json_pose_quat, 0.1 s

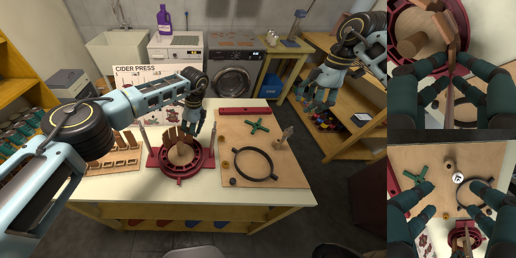R 499 -449 1104, -1 1 -100, -99 15 1, 45, tips 19 -30 131, 19 30 131, -19 30 131, -19 -30 131. L 533 -52 973, -2 2 -100, 80 -60 -3, 10, tips 19 14 131, 19 -13 132, -19 -10 130, -19 9 131. Base. Head -6 48. Camera 133 -11 1427, 67 -7 -74, -11 -99 0
{"right": {"position": [0.499, -0.449, 1.104], "rotation": [0.001, -0.650, 0.760, 0.005], "gripper": 0.045, "thumb": [0.019, -0.030, 0.131], "index": [0.019, 0.030, 0.131], "middle": [-0.019, 0.030, 0.131], "ring": [-0.019, -0.030, 0.131]}, "left": {"position": [0.533, -0.052, 0.973], "rotation": [0.015, -0.895, -0.445, 0.005], "gripper": 0.010, "thumb": [0.019, 0.014, 0.131], "index": [0.019, -0.013, 0.132], "middle": [-0.019, -0.010, 0.130], "ring": [-0.019, 0.009, 0.131]}, "base": [0.000, 0.000, 0.000], "head": [-0.109, 0.830]}

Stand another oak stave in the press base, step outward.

{"right": {"thumb": [0.019, -0.031, 0.131]}, "left": {"gripper": 0.016, "thumb": [0.019, 0.016, 0.131], "index": [0.019, -0.016, 0.131], "middle": [-0.019, -0.014, 0.130], "ring": [-0.019, 0.014, 0.131]}}
